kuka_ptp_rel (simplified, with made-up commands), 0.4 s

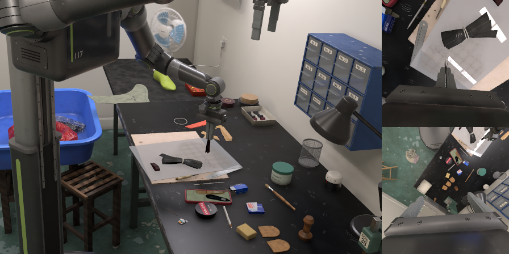R joints 113 -12 13 25 -115 38, 602 122 657, 0 0 -100, 0 100 0, 110. L joints -12 43 91 44 -78 81, 326 496 110, 2 -2 -100, -99 11 -3, 2. Torso joints 894. Camera 967 -1003 928, -39 81 -43, 88 47 9

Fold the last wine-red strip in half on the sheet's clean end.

R: PTP_REL {A1 0.75, A2 0.06, A3 -1.83, A4 0.16, A5 1.00, A6 -0.50}
L: PTP_REL {A1 -16.20, A2 -3.23, A3 15.18, A4 -0.52, A5 10.78, A6 -9.76}
L: GRIP(4.5)
